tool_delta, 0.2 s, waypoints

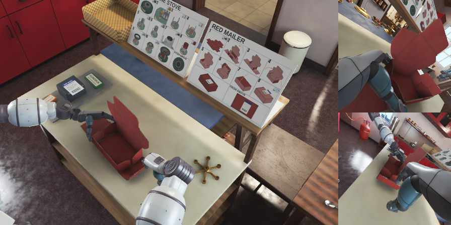R -72 1168 649, -9 99 12, -62 -15 77, 46, tips 21 12 153, 22 103 155, 9 54 93. L -329 1251 936, 57 31 -76, -78 -9 -62, 119, tips 21 26 144, 30 -142 146, 5 -143 148. Base. Camera 1302, 0 76 65, 100 0 0

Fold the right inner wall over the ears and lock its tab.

R507493526489501500490t500505500i500496500m500500498 L500500500500500500500t501497501i500503501m500501500 B500500500
